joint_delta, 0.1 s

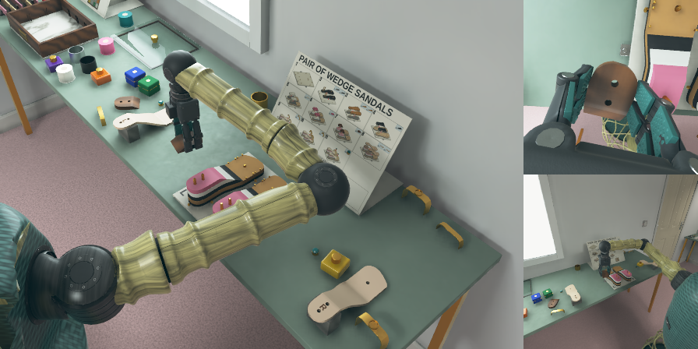R joints 103 69 92 118 -79 -100 -68, 614 -352 138, 0 0 -100, -88 -47 0, 57. Torso joints 475. Base. Camera -547 -564 1138, 71 0 -70, 1 -100 0

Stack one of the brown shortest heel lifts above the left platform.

R500498499499499499500489 B496500466
